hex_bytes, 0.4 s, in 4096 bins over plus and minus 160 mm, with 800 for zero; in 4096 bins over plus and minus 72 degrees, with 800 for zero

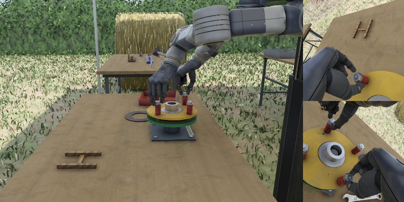R 136 269 1057, 0 100 0, -100 0 -7, 4, tips 14 33 124, 16 59 126, 6 45 63, -10 42 56, -22 41 51. L 22 271 929, 0 100 0, 68 0 73, 15, tips 15 -26 124, 15 -68 125, 6 -43 74, -10 -40 66, -22 -39 59. Base. Camera 424, 0 28 96, 100 1 0

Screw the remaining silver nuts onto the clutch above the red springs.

7FE7F48017FF8037D5FFF78872584E7E28D684680080080080080080080080080080C8017FF8037F98B6EC87FE7C1800802834801800800800800800800800800800800800800
